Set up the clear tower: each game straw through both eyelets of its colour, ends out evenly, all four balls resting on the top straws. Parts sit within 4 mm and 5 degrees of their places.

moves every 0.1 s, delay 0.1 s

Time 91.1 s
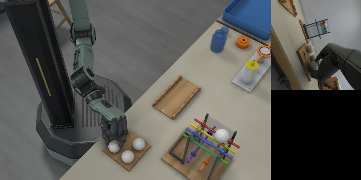C553 R477773395502570429583459463021t519529648i520585650m508552582r487549573e438767526

R512457496503503498500
R521456493506504496500
R529457491508506495500
R534459489509507494500
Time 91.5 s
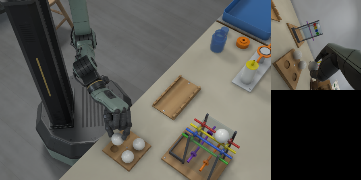C553 R483756393502573432580459457021t519529648i520585650m508553580r487550571e440767515

R536460489509508492500
R537462489508509491500
R538464489508510491500
R539466488508511490500
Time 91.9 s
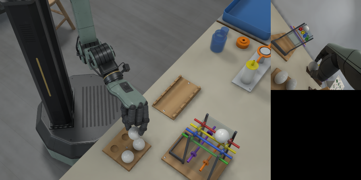C553 R501737388503583444567457440021t519529648i520585650m508553580r487550571e454759491

R540470488507513489500
R538475489505513488500
R536479490503513488500
R534484491503513488500
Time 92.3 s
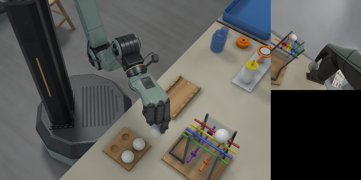C553 R518724383507587452546454424021t519529648i520585650m508553580r487550571e468751480

R534487491502513487500
R536491490501512487500
R540494489501511488500
R544498488501509490500
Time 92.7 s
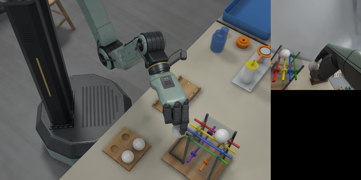C553 R532720380514587453524451416021t519529648i520585650m508553580r487550571e476746478

R545502488500506493500
R541504489499504496500
R534505491
R522504494
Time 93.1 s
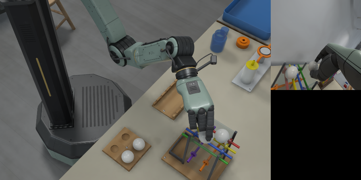C553 R553720374518586452509450414021t519529648i520585650m508553580r487550571e489738475

R509502497
hold
hold
R499511501
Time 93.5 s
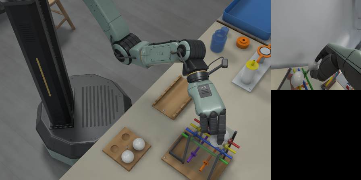C553 R557721373518586452509450414021t519529648i520585650m508553580r487550571e490737475

R500521502
R500522502
R500518501500500499500
R500515500
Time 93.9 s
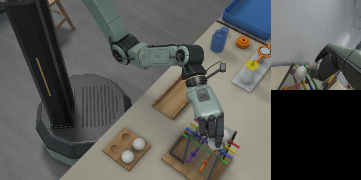C553 R557728373519586452509449414021t519529648i520585650m508553580r487550571e487741478

R499511500
R500506500
hold
hold
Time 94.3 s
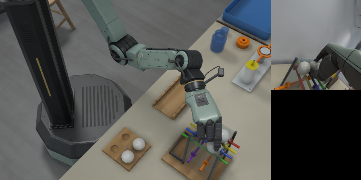C553 R557732373519585452509450414021t519529648i520585650m508553580r487550571e486742479

hold
Rt500502500i500498500
Rt501500500i500499500
Rt500499500i500501500
hold
Rt500499500i500501500
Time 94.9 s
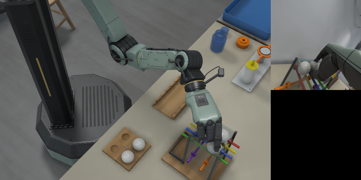C553 R557733373519585452509450414023t520528649i519586650m508553580r487550571e486742479

Ri500501500
hold
Rt500498500m500499504r500499503
hold
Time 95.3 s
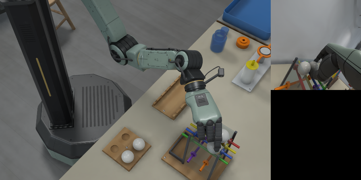C553 R557733373519585452509450414024t520527649i519587650m508553580r487550571e486742479

Rm500500503
Rr500500501
R498492501t500499500
R497478502
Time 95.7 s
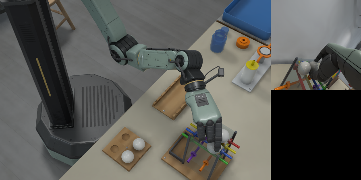C553 R557732373519586452509450414025t519526648i520587650m508553584r487549574e486742479

R487474506501503496500t500499500m500500502r500500502
R470485513501507490500t500499500m500500503r500500504
R458499518500509487500i500501500m500499504
R454509520500510486500m500500503r500500503
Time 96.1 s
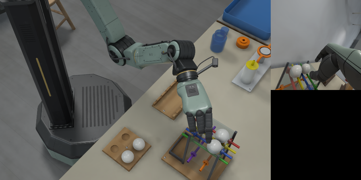C553 R548724377524584451498450414026t519525648i520588650m508552586r487549577e484743479

R453516521501511486500m500500502
R454522520501510486500t499497501
R456523519500510487500t500499500
R456526519500510487500m500501501
